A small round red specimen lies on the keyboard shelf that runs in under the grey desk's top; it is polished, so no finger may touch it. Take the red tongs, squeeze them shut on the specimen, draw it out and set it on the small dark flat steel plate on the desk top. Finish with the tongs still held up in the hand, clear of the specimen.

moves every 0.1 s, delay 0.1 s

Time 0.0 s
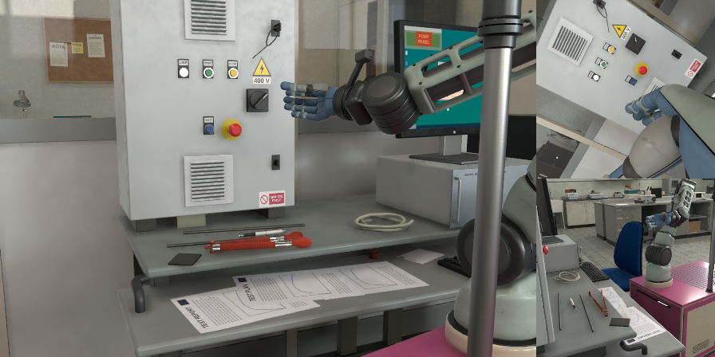C509 R511495498402485514511517598081t513490603i518589604m503590605r489590602l476588586e646468434

hold
R500499499
Ri501500500r500491501l500498501
Rm501500500r500464495l502480506
Ri502500500m502500500r502447472l505455497
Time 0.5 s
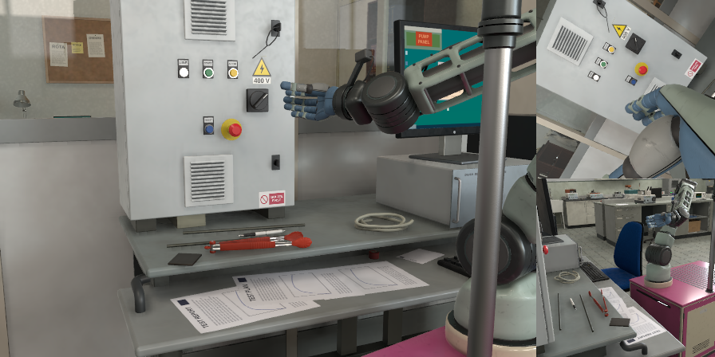C509 R511495498402485514511517598081t513490603i518589604m503590605r489588603l476587586e647468434

Rr502458456l506449473
Rr502482464l503470461
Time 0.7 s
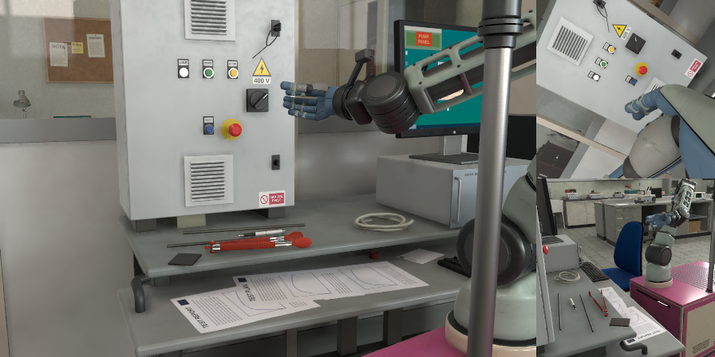C509 R511495498402485514511517598081t513490603i519589604m504590605r490551595l479564591e647468434

Rl502491469
Rl500500489
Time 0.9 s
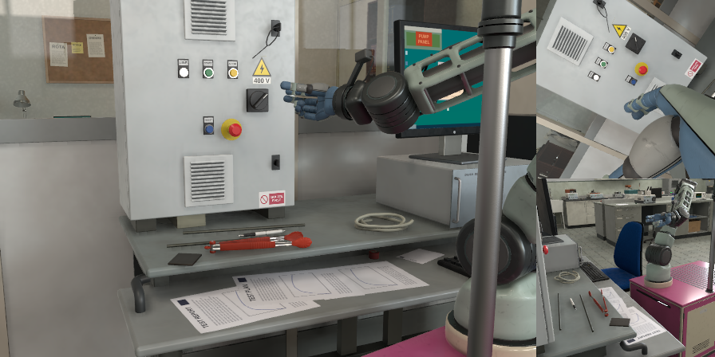C509 R511495498402485514511517598081t513490603i520589604m505590605r491534567l482534572e647468434

Rt500501500i500499500m500499500r500501496l500500496
R500501502499501500500t500509501i500488501m500491500
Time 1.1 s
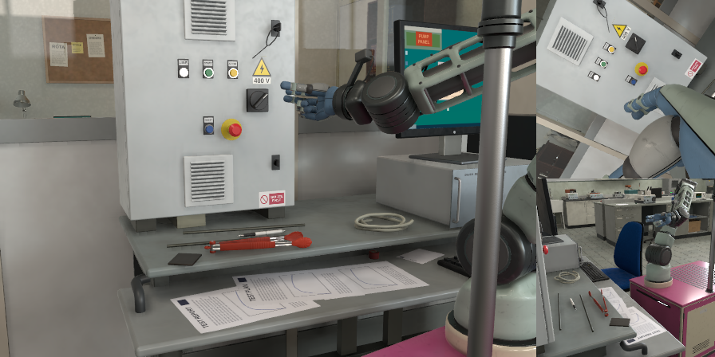C509 R511495498402485514511517598081t513489603i520589604m505590605r492533559l482532552e647468434

R498502505498503499500t500509501i500487501m500488500
R496505510496506497500t500507501i500494500m500489500
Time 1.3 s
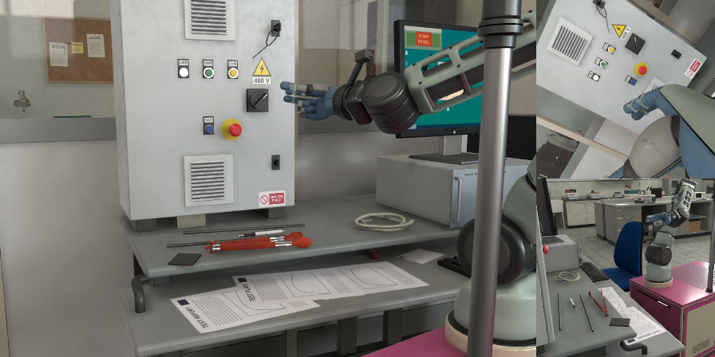C509 R511496498402485515512517598081t513492604i520585605m505587605r491534556l482532551e646467434

R493507517494509496500t500506500i500497500m500495500
R491510521492512496500t500507501i500497500
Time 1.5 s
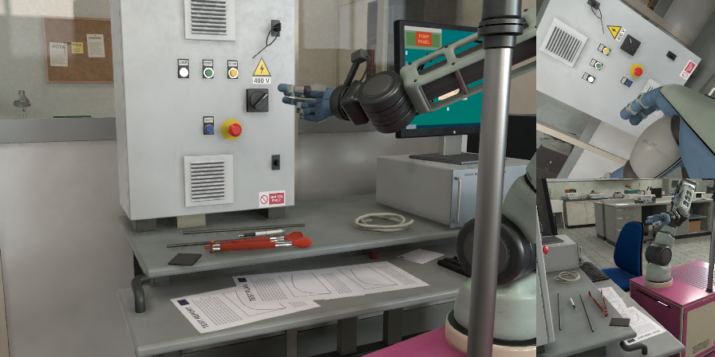C509 R510497500403487519516520597067t513498604i520577605m505578605r491534556l482532550e644467433

R491512523490514497500t501522499i499489500m500492499r500500498l501501498
R491512523489515497500t500506500i500497500m500496500r500500499l501500499
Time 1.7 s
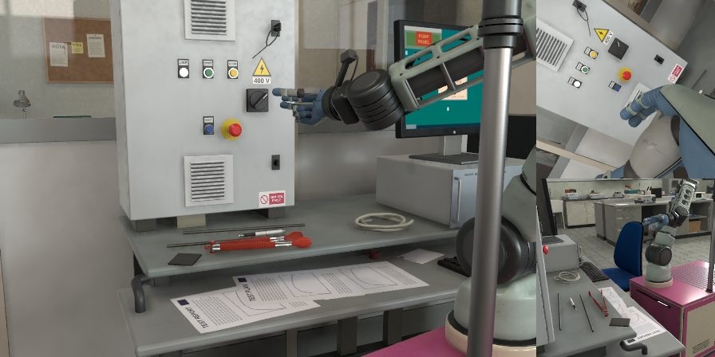C509 R508499506404491528525525593062t513502605i520576605m505577605r491534556l482532550e638465434

R490512523489515497500t500495499i500503500m500501500r500500501
R490513523489515498500r500500501l500500501
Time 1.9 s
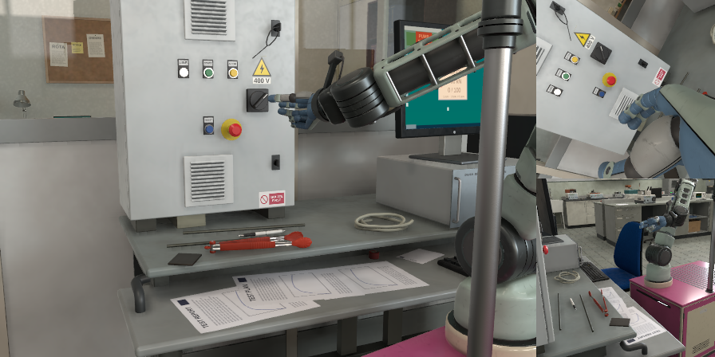C509 R506502511408496539536532588045t513514605i519570605m505572605r492534554l482533549e632462439

R491513522490515499500
R491513521490515500500
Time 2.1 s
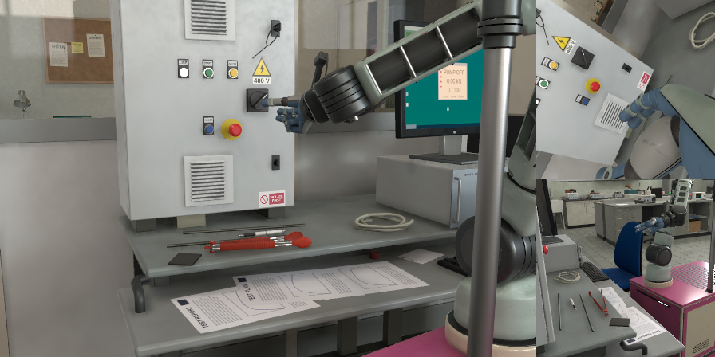C509 R504505517413502550547538580057t513505604i520574605m505575605r492534555l482533550e625458446

R491513521489515500500
R491514520489515499500
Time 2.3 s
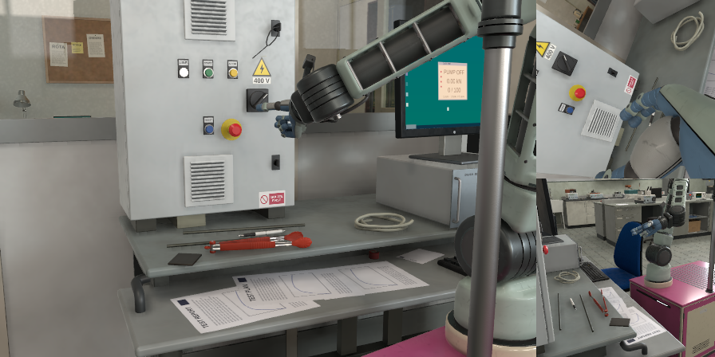C509 R502508522420506559555544571059t513503604i520575605m505575605r492534555l482533550e618455454

R491514519490515499500
R492515519490515500500
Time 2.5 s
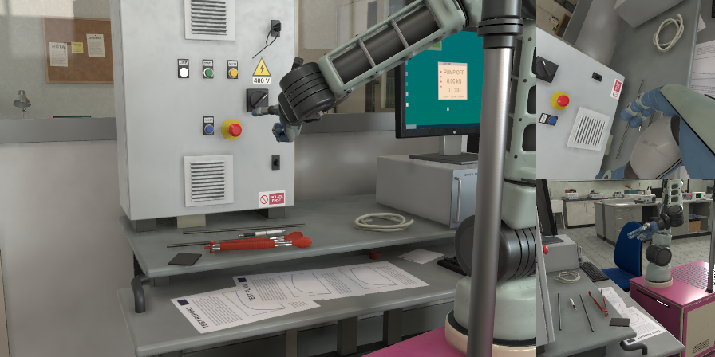C509 R500512527427512567563549560060t513503604i520575605m505575605r492534555l482533550e611453465

R492515518490515500500
R492516518490516500500
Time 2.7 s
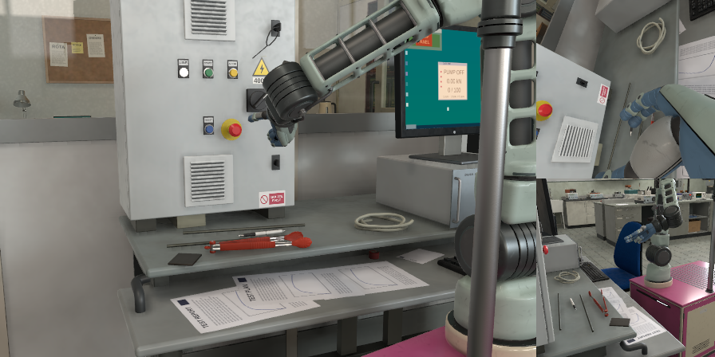C509 R499516531435518574570553548060t513503604i520575605m505575605r492534555l482533550e604452480

R492516518490516500500
R492517517490515500500
